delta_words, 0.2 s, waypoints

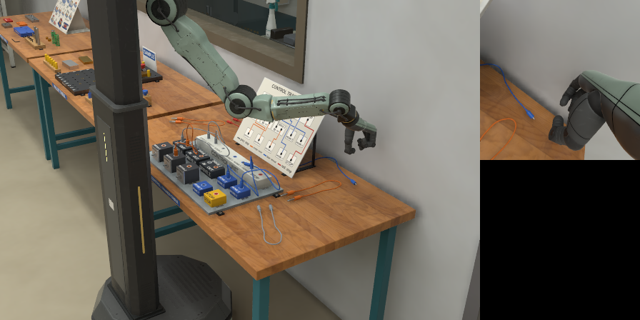R 436 925 1954, 4 100 0, 81 -3 58, 13, tips 23 34 129, 24 79 131, 8 53 89, -13 48 80. Base. Camera 1078, 0 44 90, 100 -1 0

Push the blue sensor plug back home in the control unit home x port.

R right 5 down 37 away 6 tipaway 1 cw 7 tipright 1t499500499i500500500m500500499r500500499 B500500500
